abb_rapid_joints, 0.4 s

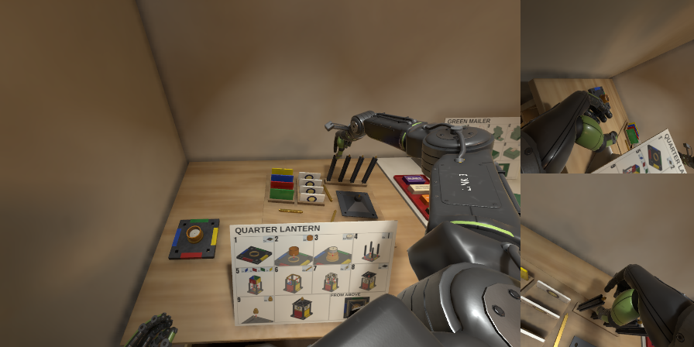R joints 94 64 -117 50 93 -38 23, 558 -641 187, 1 0 -100, 85 -53 0, 18, tips 15 24 124, 15 69 126, 6 43 74, -10 40 66, -21 39 60. L joints -49 11 -4 125 118 -21 -12, 272 99 151, 42 -90 8, -88 -39 26, 26, tips 15 -27 124, 21 -67 125, 4 -67 126, -12 -68 122, -27 -70 109. Torso joints 464. Base. Camera 95 -41 680, 67 -34 -67, -45 -89 0
T_ROB_R: MoveAbsJ [93.8,63.8,-117.3,49.6,93.0,-37.6,23.4], vmax, fine, tool0;
T_ROB_R: g_MoveTo 17.6;
T_ROB_R: Set_thumb [15.2,23.9,124.1];
T_ROB_R: Set_index [15.5,69.4,125.7];
T_ROB_R: Set_middle [6.4,43.4,74.0];
T_ROB_R: Set_ring [-9.8,40.1,66.1];
T_ROB_R: Set_little [-21.4,39.4,59.7];
T_ROB_L: MoveAbsJ [-48.5,11.1,-3.9,124.9,118.3,-21.4,-12.2], vmax, fine, tool0;
T_ROB_L: g_MoveTo 25.6;
T_ROB_L: Set_thumb [15.0,-26.6,124.4];
T_ROB_L: Set_index [20.9,-67.3,125.0];
T_ROB_L: Set_middle [4.1,-67.1,125.7];
T_ROB_L: Set_ring [-12.4,-68.1,121.7];
T_ROB_L: Set_little [-27.4,-69.8,109.0];
Set_torso [463.6];
Set_base [0.0,0.0,0.0];

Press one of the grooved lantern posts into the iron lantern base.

T_ROB_R: MoveAbsJ [89.3,62.4,-116.5,47.4,94.1,-34.6,23.0], vmax, fine, tool0;
T_ROB_R: g_MoveTo 17.0;
T_ROB_R: Set_thumb [15.2,23.4,123.8];
T_ROB_R: Set_index [15.4,69.5,125.7];
T_ROB_R: Set_middle [6.4,43.5,74.1];
T_ROB_R: Set_ring [-9.8,40.2,66.2];
T_ROB_R: Set_little [-21.0,39.7,59.4];
T_ROB_L: g_MoveTo 25.5;
T_ROB_L: Set_thumb [15.2,-26.5,124.4];
T_ROB_L: Set_index [20.9,-67.2,125.5];
T_ROB_L: Set_middle [4.1,-67.0,125.7];
T_ROB_L: Set_ring [-12.5,-67.4,121.7];
T_ROB_L: Set_little [-27.4,-69.7,108.9];
Set_base [-0.1,0.0,0.0];
